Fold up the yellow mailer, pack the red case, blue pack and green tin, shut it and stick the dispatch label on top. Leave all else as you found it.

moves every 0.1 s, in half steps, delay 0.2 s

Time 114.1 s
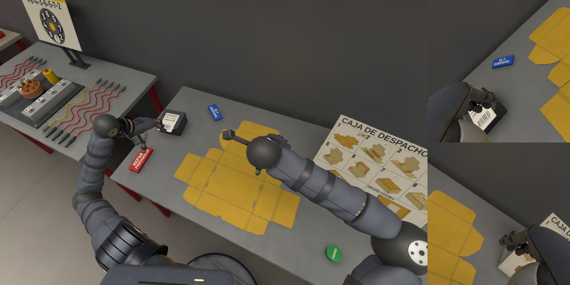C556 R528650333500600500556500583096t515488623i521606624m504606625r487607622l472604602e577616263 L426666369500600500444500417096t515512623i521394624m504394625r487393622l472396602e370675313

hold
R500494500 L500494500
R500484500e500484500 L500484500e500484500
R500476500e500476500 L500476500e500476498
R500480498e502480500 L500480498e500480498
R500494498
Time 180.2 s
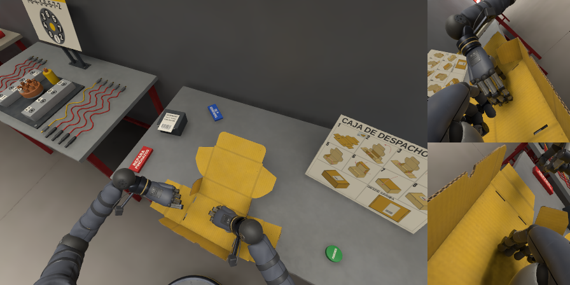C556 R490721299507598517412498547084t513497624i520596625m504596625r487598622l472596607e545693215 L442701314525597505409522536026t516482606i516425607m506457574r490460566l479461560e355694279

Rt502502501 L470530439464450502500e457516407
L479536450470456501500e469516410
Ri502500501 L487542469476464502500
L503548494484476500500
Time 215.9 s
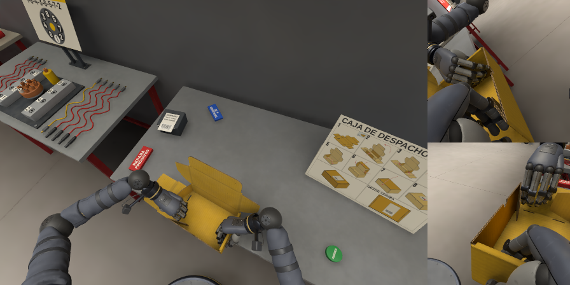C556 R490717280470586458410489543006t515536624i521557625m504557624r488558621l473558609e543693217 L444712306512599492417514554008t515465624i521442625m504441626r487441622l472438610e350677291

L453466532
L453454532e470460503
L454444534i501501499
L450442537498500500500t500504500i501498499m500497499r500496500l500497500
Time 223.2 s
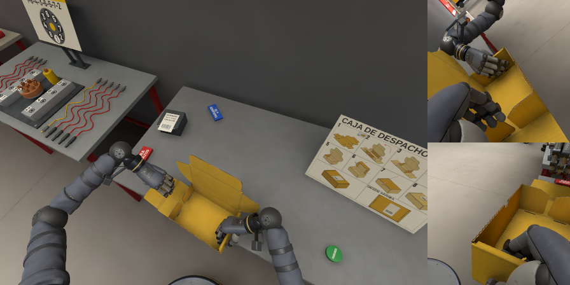C556 R490717280470586458410489543006t515537624i521558625m504557624r488558621l473558609e543693217 L428694327515598491417518553034t515477624i521429625m504429625r487428621l472426609e349668296

L390494531495500491500
L397494530495500493500e470470483
L436496518
hold
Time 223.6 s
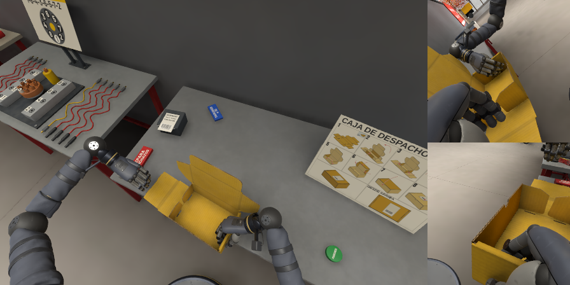C556 R490717280470586458410489543006t515537624i521558625m504557624r488558621l473558609e543693217 L404692333523596487419526552034t515478624i521429625m504428625r487428621l473426609e338661289

L502502502
hold
hold
Rt504513495i499493498m500498499r500499500 L484546502491494485500t500505500i500495500m500496500r500496500l500495500
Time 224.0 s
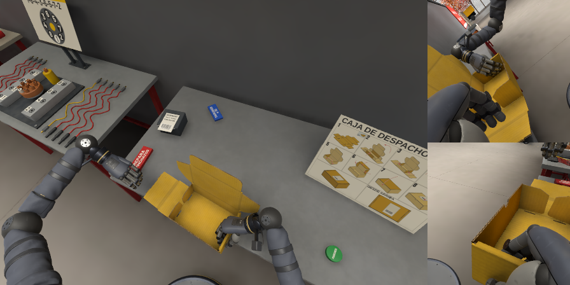C556 R490717280470586458410489543006t515537624i521558625m504557624r488558621l473558609e543693217 L399691335523596485419527552034t515478624i521429625m504428625r487428621l473426609e336659288

Rt505523490i499488496m500495498r500498499l500499500 L466588503483488472500
Rt506532484i499483493m501492497r500497499 L464604502481486468500t500507500i500493500m500493500r500493500l500494500
Ri499482493r500497499 L476598502483490470500l500496500
Ri499482492l500499500 L494586495486496475500
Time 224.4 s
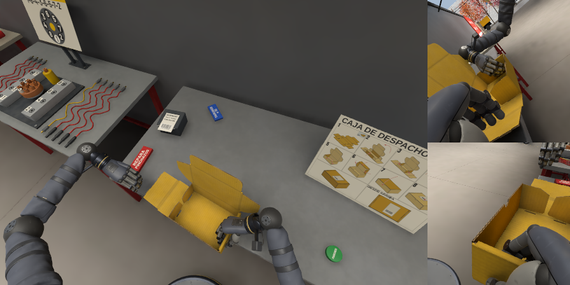C556 R490717280470586458410489543004t516538624i521558625m504556624r488556621l472557609e543693217 L395703335537591480421542544043t515482624i521424625m504425625r487424621l473421609e335662286

Rt505531484m500492496 L507570491488498479500
Rr500499500l500499500 L517552486492498483500
Rl501499500 L524534482493500487500e514522497
L524506484
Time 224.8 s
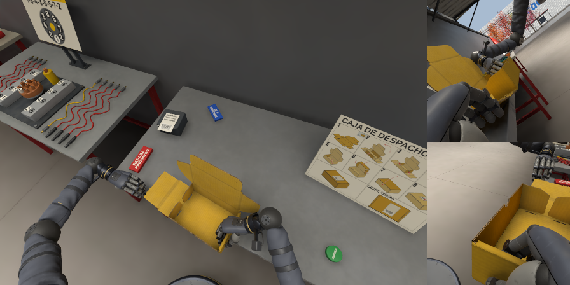C556 R490717280470586458410489543003t516538623i521558625m504556624r488554620l472556609e543693217 L394720333554579472429561536050t515486624i521421625m504420625r487420621l473418609e341674285

L521480490t500502500i500499500m500499500r500499500l500499500
L517468492
Rr500498499l500499500 L517466494m500498500l500499500
L519466494502502502500
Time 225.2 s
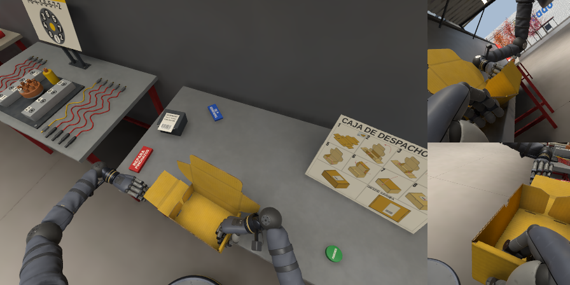C556 R490717280470586458410489543003t516538623i521558625m504556624r488554620l473555609e543693217 L399720330557577471432564535050t515486624i521420625m504420625r487420621l473418609e342677284

L519466496502502504500t501503500i500496500m500496500r501497500l500497500
L523466494502504504500m500495500
L529464495502504504500
L533460493504504504500t500501500l500499500
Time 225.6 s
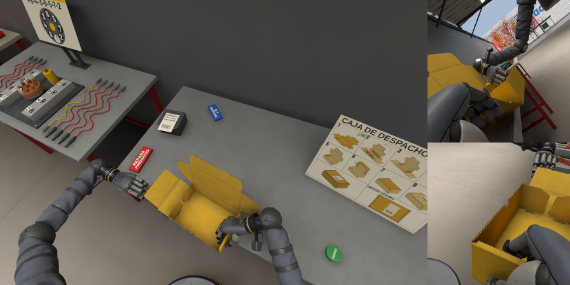C556 R490717280470586458410489543003t516538623i521558625m504556624r487554620l473554609e543693217 L403712328555578471431562536056t515489624i521418625m504417625r488418621l473415609e339673283

L539460494502506504500t500503500i500497500m500495500r500496500l500500501
L545466492498506498500
L549472491495506493500l500499500
L550478487495506491500l500497499e517510512
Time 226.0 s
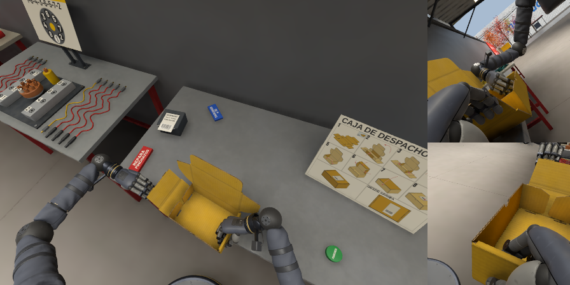C556 R490717280470586458410489543003t516538623i521558625m504556624r487554620l473554609e543693217 L409705327552580470430560540061t515491624i521415625m504414625r488415621l473413609e338671284

L550482483495506491500t500501500
L552486479495504491500m500499500
L553488477m500500501
L551492475498500498500
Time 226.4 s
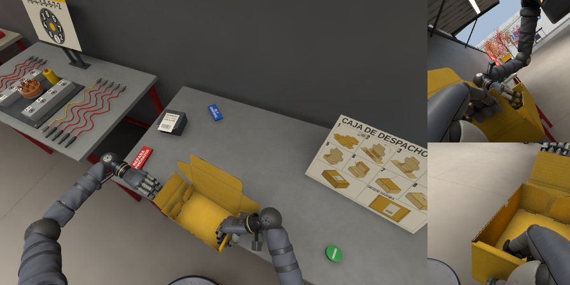C556 R490717280470586458410489543003t516538623i521558625m504556624r487554620l473554609e543693217 L419699324555576465436565541065t515493624i521414625m504411625r488413621l473411609e342673286

L545496474m500501500
Rt504531484l500499500 L530498483
hold
hold
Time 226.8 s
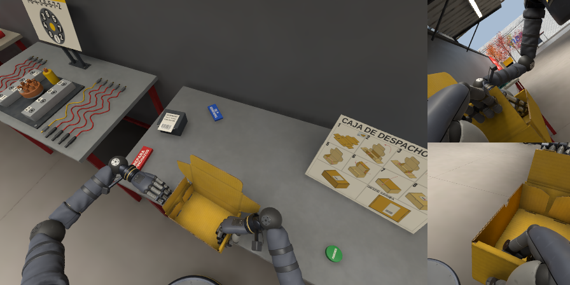C556 R490717280470586458410489543003t516538624i521557625m504556624r487554620l473554609e543693217 L430697317556574463438567540065t515493624i521414625m504413626r488413621l473411609e344677286

hold
Lm500501500
L504500498i500499501
L521502488
L543504476502502502500e508506503
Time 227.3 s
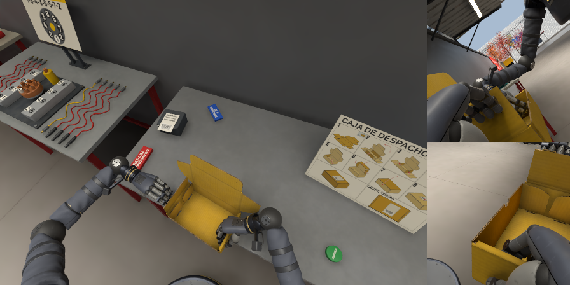C556 R490717280470586458410489543003t516538623i521558625m504556624r487554620l472553609e543693217 L431697317556574463438567540065t515493624i521414625m504413625r488413621l473411609e344677286

L551510471505502507500e509504507
L549518471509500513500t500499500i500501499m500501500r500501500l500501500
L543528472514500521500t500495501i500499500
L538532478519500530500t500489500i500502500m500503500r500503500l500503500
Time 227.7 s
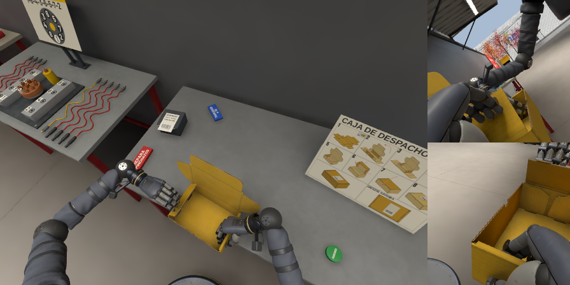C556 R490717280470586458410489543003t516538624i521557625m504555624r487554620l472553609e543693217 L439699312553577465436564543064t515493624i521415626m504414625r488413621l473411609e345678287

L530532483524500539500t501481499i500507500m500504500
L521530488528500543500t501480497i500510499m500506499r500506500l500505500
L513530491528500543500t500487499i500505500m500503500l500504500
L511534493526500543500t500494499i500499500m500501500
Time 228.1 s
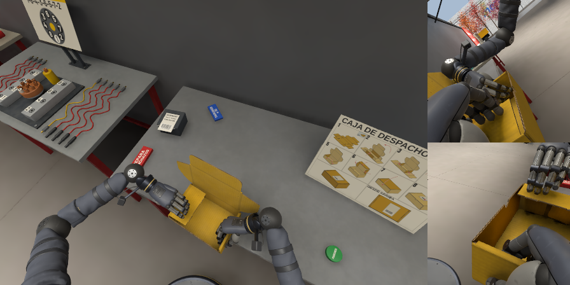C556 R490717280470586458410490543003t516538624i521557625m504555624r487553620l472553609e543693217 L445705309536590476425544550053t515486624i521418626m504417625r488415621l473414609e348676290

L508532497522504540500t500496500
L506526501518506538500t501500500i500496500m500498500
Rt503531484 L502522502514508538500i500498500
L500520502510512537500t500495500i500504500m500505501r500505500l500505500
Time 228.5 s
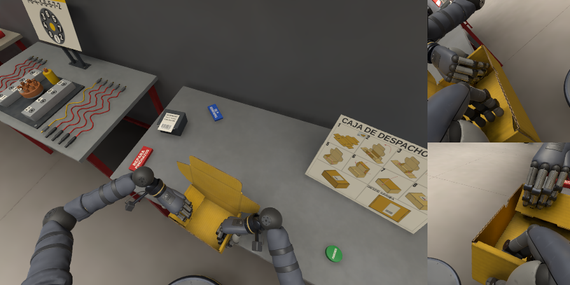C556 R490717280470586458410490543003t516538624i521557625m504555624r487553620l472553609e543693217 L445710308506600495417508556048t515482624i521420625m504419625r488420621l473418609e353673296

L498518502507514535500
L498516502507514533500m500505500
L498512504506510525500t500495499i500503499m500504499r500504500l499504500
L495506506502508516500t500495499i500503499m500504499r500504500l499504500
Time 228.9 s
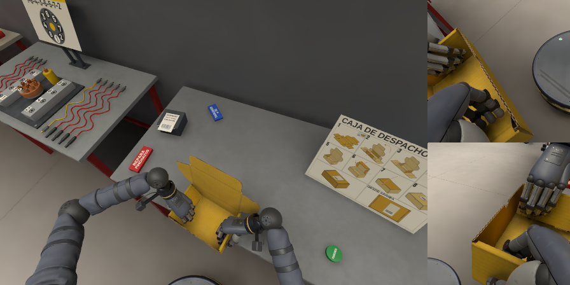C556 R490717280470586458410489543003t516538624i521557625m504555624r487553620l472553609e543693217 L444714309477597505425479563042t516479624i521422625m504422625r488424621l473422609e364673302

L493502505497504506500t500494499i500503500
L493498507492500497500i500504500m500504500
L491496509487498491500t500496500i500505500m500504500r500502500l500502500
L491494509483496488500t500498500i500503500
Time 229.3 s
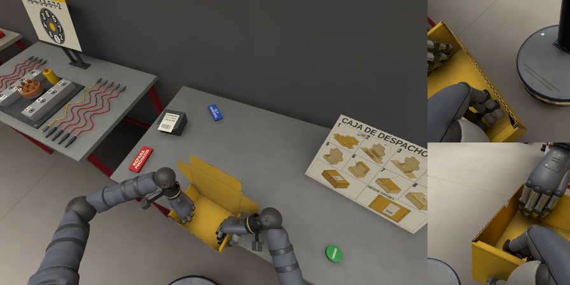C556 R490717280470586458410489543003t516538623i521557625m504555624r487553620l472553609e543693217 L443715309468594507430472566035t516474623i521424625m504424625r488428621l472426609e369673304

L493494509481496486500i500503500m500504500r499503500l500503500
L495496510481496486500t500499500i500504500
L497498506489496491500t500498500m500504500r500503500l500502500
Lr500501500l500502500
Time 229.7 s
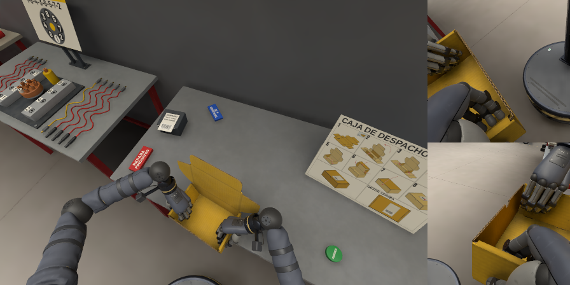C556 R490717280470586458410489543003t516538623i521558625m504555624r487553620l472553609e543693217 L442714310477597494427486567030t516472623i521426625m504427625r487430621l472429609e366673303

L500500502t500498499i500504499m500504499l500502500
Rt502530485i498481492r501498500 Lt500498500m500504499r500501500l500502500
R500500502500500500500 Ll500502500
Li500503500
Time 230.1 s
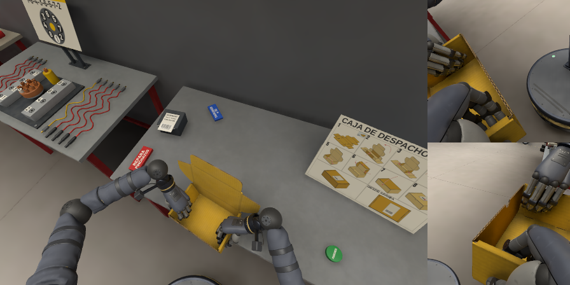C556 R490717280469586458411489543003t516538623i521558625m504555624r487553620l472553609e543693217 L441714310479597491426491566026t516470623i521428625m504428626r487431622l472431609e365673302

R502502502 Lt500498500i500503500
L500500500t500496499i500504500m500503499r500501500l500501500
Lt500494498i500505499m500504499l500501500
Ri504480491r500497499 Lt500493498i500505499m500505499r500501500
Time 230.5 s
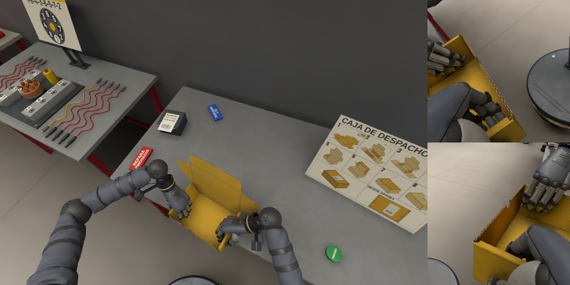C556 R490717281470586459410489543003t515539623i516558625m504556624r488554621l472553609e543693217 L441714311479597491426491566024t516469623i521430625m504430625r487432622l472433609e365673302

Lt500492498i500506499r500501500l500501500
R500502498 L500500498t500492498r500502500
Rt500530485i495483492r500497499 Lt500491498i500506499l500501500
L498502500t500490497i499507498m500505499r500502500
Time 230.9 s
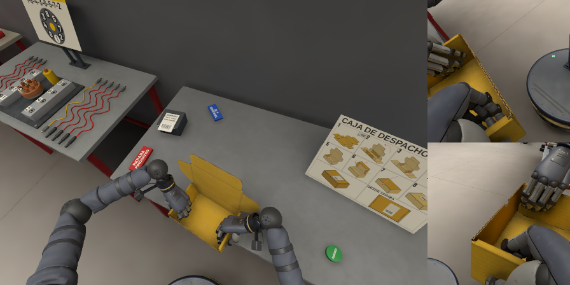C556 R490717281470586459411489543003t518538624i525557625m504555624r488553621l473553609e543693217 L441714311479597491426491566020t516467623i521432625m504432625r487433621l472433609e365673302

Lt500488497i499508498l500501500
Lt501487496i500509498m501506499r500503499
Rt499530485i497481492r501496498 Lt501486496l500501500
L500502502498500500500t501485495i500510498m500507498l500501500
L498502502496500498500t501484494i499511497
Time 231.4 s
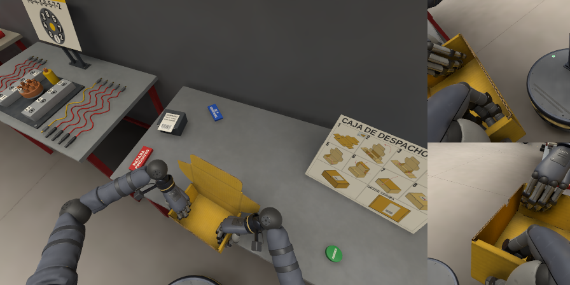C556 R490717281470586459410489543003t518538623i523558625m504555624r487553621l473553609e543693217 L441714310480597491426491566019t516466623i521432625m504432626r487434622l472435609e364673302

L498502502495498493500t501482494i499512497m500508498l500501500
L498500504493496491500
L498500504491496491500t501481492i500513496m501509497
L498502504491498493500t501480492i500514496r501503499l500501500
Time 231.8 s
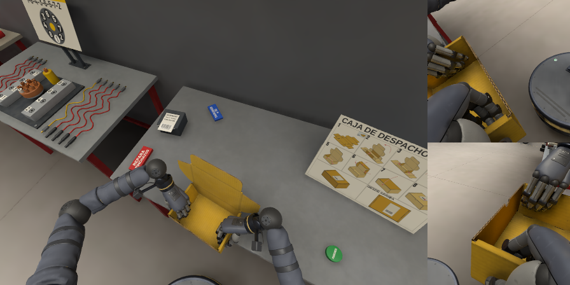C556 R490717281470586459410489543003t518538623i523558625m504555624r488552621l473553609e543693217 L441714310483598487425495566018t516466623i521432625m504433626r487435621l473436609e364674302

L498500504493498493500t502479492i499515496m500510497
L498500504493496491500
Rt498530486m500493497 L498500502491496491500t502478491i499516495m500511496
L500500502491496491500t502478491i500517495m501511496r500503499l500501500
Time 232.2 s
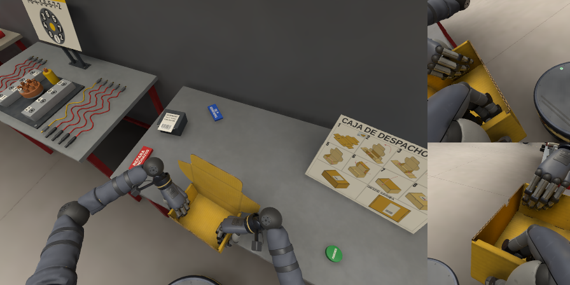C556 R490717281470586459410489543003t518538623i523558625m504555624r488552621l473553609e543693217 L441714311489598481424504564015t516464622i521433625m504433626r488435621l473437609e362674300

L502500502493496491500t503477490i500517494
Lt503477489m500510496l500502500
Lt503476489i499516494r500501500
L504498498r500501500
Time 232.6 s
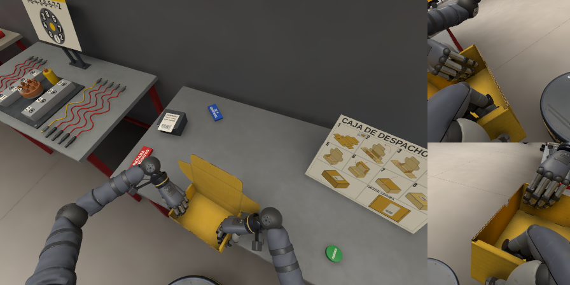C556 R490716281470586459410489543003t517538624i523557625m503555624r488552620l473553609e543693217 L440714311495597475422512562006t516460622i521438624m505439625r488438620l473438609e361675299

Lt502477489i499515495r500501500l500501500
Lt502476488m501507497r500501500l500502500
Lr500501500
Lr500501500
Rt497530485m501494497 Lr500501500
L504500498498502502500t502479491i499513495m500506498
L506504499491502507500t501485494i499511496m500504499
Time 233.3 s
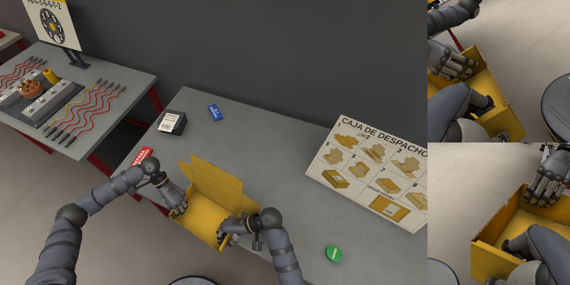C556 R490716281470586459411489543003t517538624i523557625m503555624r488552620l473553609e543693217 L440714311496597475422512562003t516458622i521440625m504441624r488440620l473441609e360675299

L510508501487504513500t501489496i500509497
L512512501482504516500t500491497i500507498m500502499r500499501
L512514503480504518500t499493498i500506498
L510516503480504520500t498494498i499505498m500501500
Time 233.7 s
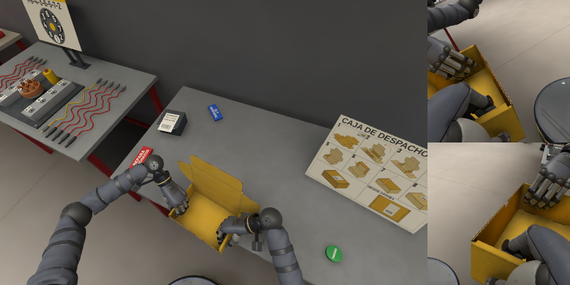C556 R490717280470586459410490543003t517538624i523557625m504555624r488552620l473553609e543693217 L441714311489594469423512562004t517459622i521440625m504441624r488440620l473441609e364676300

L508516503480502518500t497495498i499504499m500499500
L506518503485500513500i500502499
L504520500487500509500t497495498m500501499
Ri497481491 L502528500487500511500t498494498m500501500
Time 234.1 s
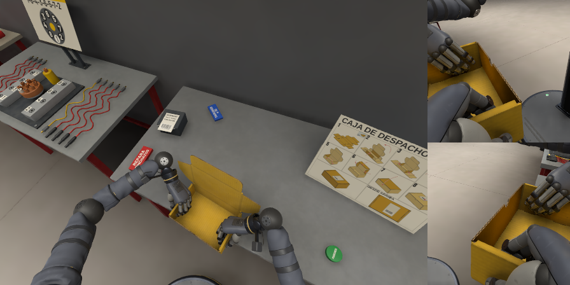C556 R490717280470586459410490543003t517538624i523557625m504555624r488552620l473553609e543693217 L441716312478587457422511562005t518461623i521440624m504441624r488439621l473441609e373677303

L504534502485500513500i500501500
L502538502482498516500
Ri493480491 L500542500480498518500t497493498
L498544500
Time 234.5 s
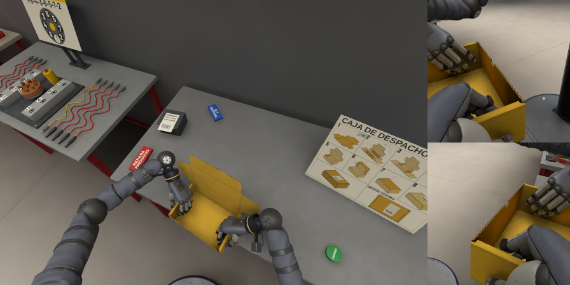C556 R490717281470587460411489544003t517537624i527557625m504554624r488552620l473553609e543693217 L442716312475585453423512563007t520464623i521441624m504442624r488439621l473441609e377678304

L498542500
L496534500483496514500
L494524497485496513500
L494516497487496511500
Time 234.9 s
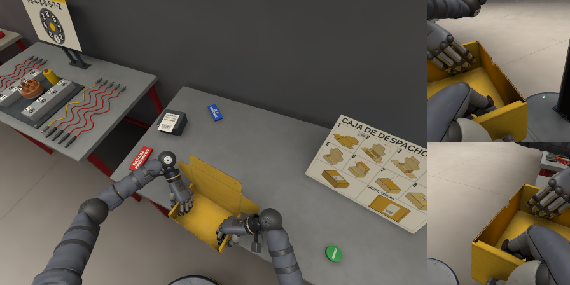C556 R490716280470586459411489544003t516538624i524557625m504555624r488552620l472553609e543693217 L442717312475586455423511563008t520464624i521442624m504442624r488439621l472441609e378678304

L496510498489496507500t496493498
hold
hold
hold
